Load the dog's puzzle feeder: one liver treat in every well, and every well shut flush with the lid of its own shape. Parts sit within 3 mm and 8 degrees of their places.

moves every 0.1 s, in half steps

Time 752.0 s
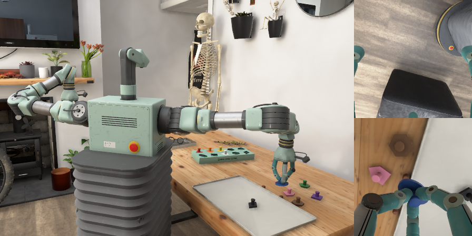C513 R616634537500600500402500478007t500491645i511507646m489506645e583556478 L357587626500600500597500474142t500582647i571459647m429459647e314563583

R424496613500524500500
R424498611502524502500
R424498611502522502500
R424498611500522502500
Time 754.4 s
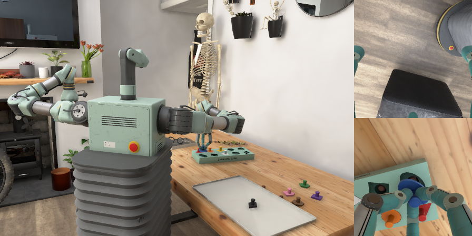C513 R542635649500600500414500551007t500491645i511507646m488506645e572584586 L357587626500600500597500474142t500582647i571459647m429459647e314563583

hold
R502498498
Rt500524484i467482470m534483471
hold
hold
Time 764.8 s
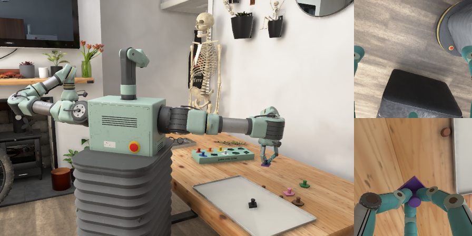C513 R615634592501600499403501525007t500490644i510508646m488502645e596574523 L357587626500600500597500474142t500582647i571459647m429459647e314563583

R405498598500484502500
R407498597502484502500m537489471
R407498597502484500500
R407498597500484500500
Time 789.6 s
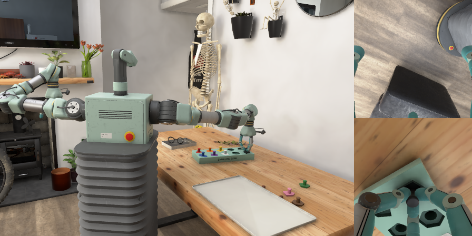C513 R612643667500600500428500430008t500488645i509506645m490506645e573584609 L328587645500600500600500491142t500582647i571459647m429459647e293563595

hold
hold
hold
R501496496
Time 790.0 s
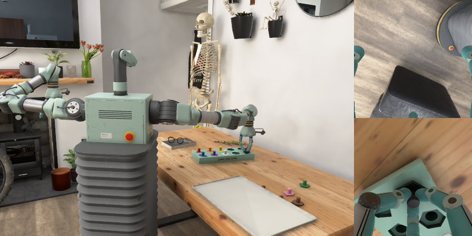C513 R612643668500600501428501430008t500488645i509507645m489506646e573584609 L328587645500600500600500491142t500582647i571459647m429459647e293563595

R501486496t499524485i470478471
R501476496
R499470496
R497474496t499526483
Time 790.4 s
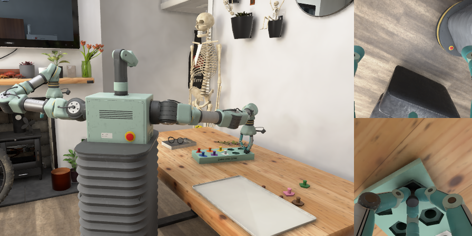C513 R612641667500600500428500430008t500487645i509506645m489506645e573582608 L329587645500600500600500491142t500582647i571459647m429459647e293563595

R497484496
hold
hold
hold
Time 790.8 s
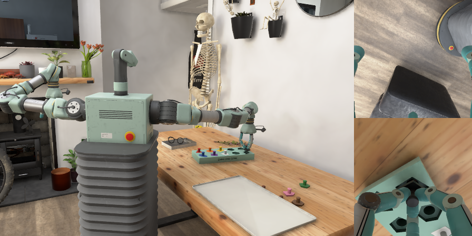C513 R612639667500600500428500430008t500487645i509506645m489506645e574582608 L328587645500600500600500491142t500582647i571459647m429459647e293563595

R498508498
R498516498500498500500t499526483i471478471m533481470
R498522498
R498518498
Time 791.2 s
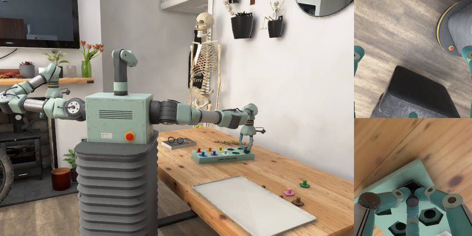C513 R612642667500600500429500430008t500487645i509506645m489506645e573583609 L328587645500600500600500491142t500582647i571459647m429459647e293563595

R498516498
R498512498
hold
hold
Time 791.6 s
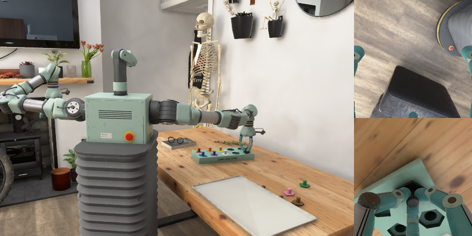C513 R612643667500600500429501430008t500488645i509506645m489506645e573584609 L328587645500600500600500491142t500582647i571459647m429459647e293563595

hold
hold
R501496496t499525484i471477471
R501486496
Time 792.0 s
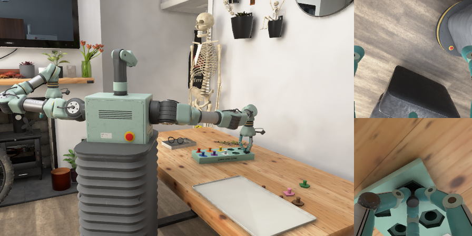C513 R612643667500600500429501430008t500487645i509506645m489506645e573584609 L328587645500600500600500491142t500582647i571459647m429459647e293563595

R499476496
R499470496
hold
R497486496
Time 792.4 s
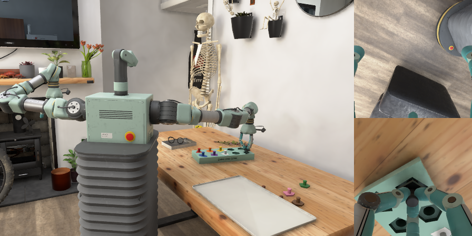C513 R612639667500600500429500430008t500487645i510505645m490506645e574582608 L328587645500600500600500491142t500582647i571459647m429459647e293563595

R498494498
hold
hold
R500506498
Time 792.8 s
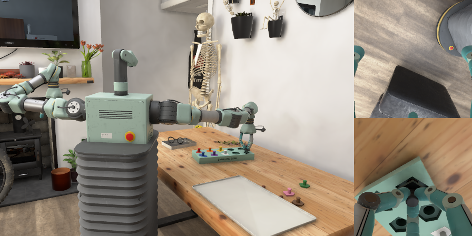C513 R612639667500600500429500430008t500487645i510505645m490506645e574581608 L328587645500600500600500491142t500582647i571459647m429459647e293563595

R498516498500498500500
R498522498
R498520498500496500500
R500516498
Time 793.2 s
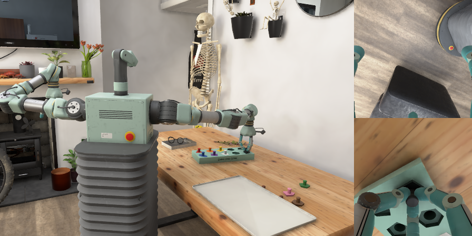C513 R612643667500600500430500429008t500487645i510505645m490506645e573583609 L328587645500600500600500491142t500582647i571459647m429459647e293563595

R498512498
hold
hold
hold
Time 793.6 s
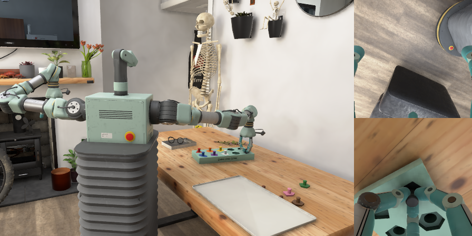C513 R612645667500600500430500428008t500487645i510505645m490506645e573584609 L328587645500600500600500491142t500582647i571459647m429459647e293563595

hold
R500498498t499514493i483488488m518489488
R500500498t500501500i499500500m501500500
R500498498t500499500i501501500m499501500
Rt500497500i502501500m498501500
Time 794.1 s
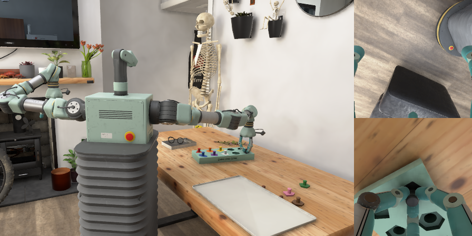C513 R612644667500600500430500428011t500485646i511507646m488507646e573584609 L328587645500600500600500491142t500582647i571459647m429459647e293563595

Rt500497499i503501499m497501499
Rt500494500i506503500m494503500
Ri507504500m493504500
R497494496t500496501i505503501m495503501
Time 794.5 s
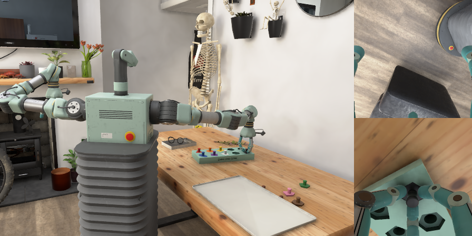C513 R612645667500600500430500428023t500480646i516509645m483509646e573584609 L328587645500600500600500491142t500582647i571459647m429459647e293563595

R497482496i503502501
R499466494m499501501
R500444486500502500500
R498432468500506500500
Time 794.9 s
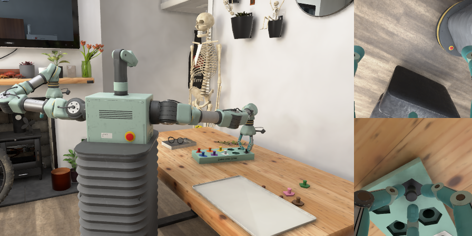C513 R612642667500600500430500428028t500478647i519511646m481511646e574582607 L328587645500600500600500491142t500582647i571459647m429459647e293563595

R498442431500510500500
R496466395500512500500
R496486373500512502500
R495492367500512502500
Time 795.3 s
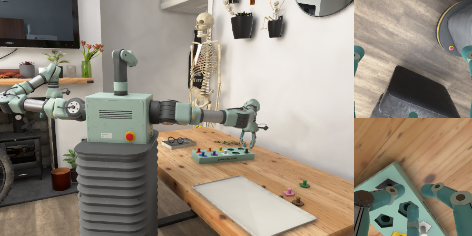C513 R612633652501600500426500433028t500478647i519511646m480511647e580578588 L328587645500600500600500491142t500582647i571459647m429459647e293563595

R495494367500512502500
R493496367500512500500
R494496369500512502500
R494496369500512502500
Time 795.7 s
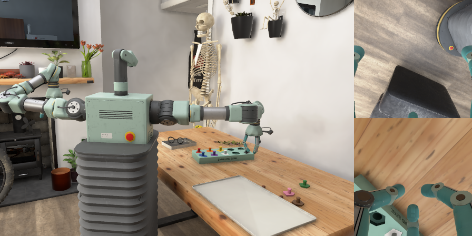C513 R611633631501600500422501438028t500478647i519511646m480511647e582565565 L328587645500600500600500491142t500582647i571459647m429459647e293563595

R495496367500512502500
R495498367500512502500
R495498367500512502500
R496498369500512500500e464452407
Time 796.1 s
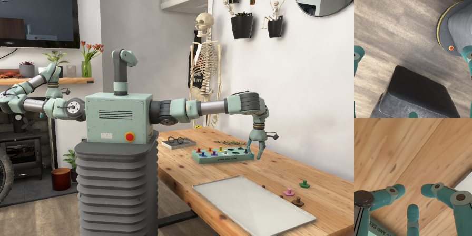C513 R610633608500600500417500444028t500478647i519511646m480511647e578552547 L328587645500600500600500491142t500582647i571459647m429459647e293563595

R496498369500512500500e462464411
R494502369500512500500e459470414
R496512369500512500500e458478420
R494522373500512500500e461488430
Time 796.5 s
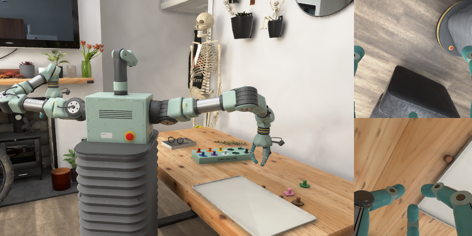C513 R609633585500600500413500450028t500478647i519511646m480511647e570546531 L328587645500600500600500491142t500582647i571459647m429459647e293563595

R497540389500510500500e470504442
R496556407498508502500
R498558440
R498546468498502500500
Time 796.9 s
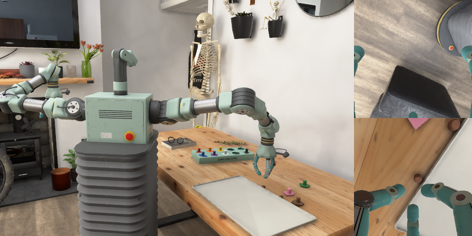C513 R608641566500600500411500455028t500478647i519511646m480511647e566547523 L328587644500600500600500491142t500582647i571459647m429459647e293563595

R500526490
R499510496
hold
hold
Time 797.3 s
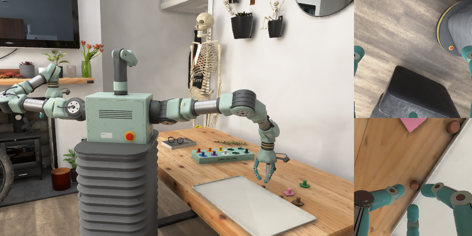C513 R608646564500600500410500456028t500478647i519511646m480511647e566549523 L328587645500600500600500491142t500582647i571459647m429459647e293563595

R504504501
R509514503502502500500
R511530504
R509542503
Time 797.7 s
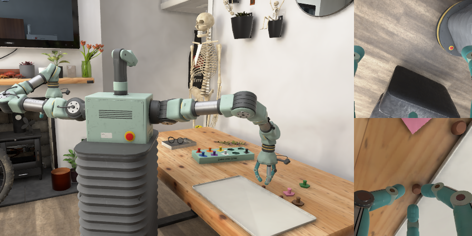C513 R609648565500600500410500456028t500478647i519511646m480511647e567550524 L328587645500600500600500491142t500582647i571459647m429459647e293563595

R504540501
R502530500
R500514498
hold
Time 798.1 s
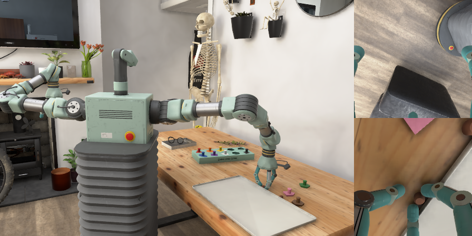C513 R610655565500600500410500457028t500478647i519511646m480511647e569554526 L328587645500600500600500491142t500582647i571459647m429459647e293563595

hold
R500498498
hold
Ri498499500m502499500
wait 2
Ri498499500m502499500
hold
Ri498499500m502499500
hold
Ri498499500m502499500
hold
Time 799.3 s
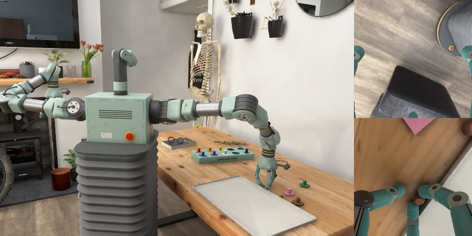C513 R610655565500600500410500457023t500478647i515509646m484509647e569554526 L328587645500600500600500491142t500582647i571459647m429459647e293563595

Ri498499500
Rm502499500
hold
hold
R500482498
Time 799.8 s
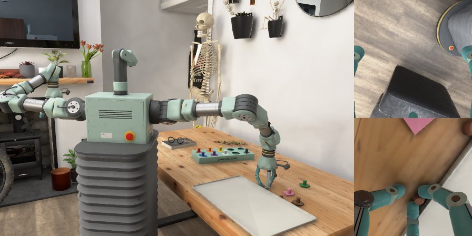C513 R610655565500600500410500457022t500478647i515508647m485509647e569554526 L328587645500600500600500491142t500582647i571459647m429459647e293563595

R498466502i498500500e492488491
R495444527e493478497
R488432559e502476514
R482438594e514480534
